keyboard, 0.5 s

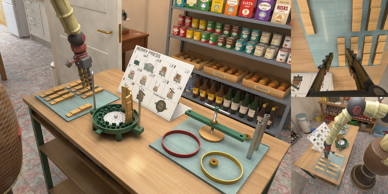R -292 599 1199, 13 99 12, -72 1 69, 44. Base. Camera 678, 2 48 88, 100 -4 0

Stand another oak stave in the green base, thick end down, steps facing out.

> a5 f5 w4
